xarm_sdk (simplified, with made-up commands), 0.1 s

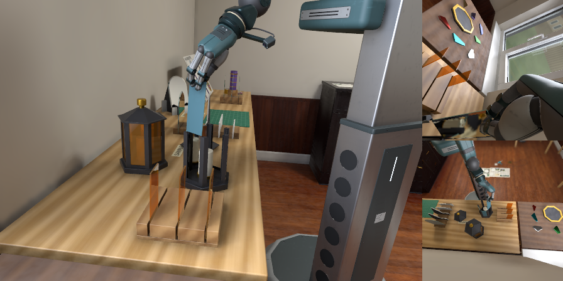R -23 598 1025, 31 28 -91, -58 81 5, 0, tips 15 40 123, 21 51 125, 4 50 125. Base. Camera -643 869 1123, 84 -42 -33, -43 -90 5
arm.set_servo_cartesian([-22.5, 598.2, 1025.4, 176.6, 24.2, -145.8])
arm.set_gripper_position(0)
arm.move_thumb(15.5, 40.2, 123.4)
arm.move_index(20.9, 51.4, 125.0)
arm.move_middle(3.5, 50.5, 125.3)
base.move(0.0, 0.0, 0.0)

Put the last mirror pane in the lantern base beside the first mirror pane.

arm.set_servo_cartesian([-25.1, 596.5, 1023.2, 176.6, 24.2, -145.3])
arm.move_thumb(21.3, 81.4, 96.6)
arm.move_index(17.9, 21.9, 106.9)
arm.move_middle(5.8, 33.2, 115.0)
